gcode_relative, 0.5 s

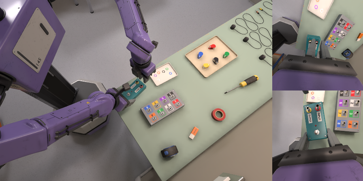R 482 -81 96, 32 48 -82, 84 -55 0, 60. L 545 -3 164, 9 -4 -99, 84 -54 10, 18. Camera 580 -318 820, -8 35 -93, 98 19 -1

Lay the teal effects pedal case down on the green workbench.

T1 G91 G1 X9.5 Y-4.2 Z-49.7 A-0.3 B-0.1 C14.0 S49.7
T2 G91 G1 X3.9 Y29.1 Z33.4 A-6.3 B-13.0 C2.0 S18.3
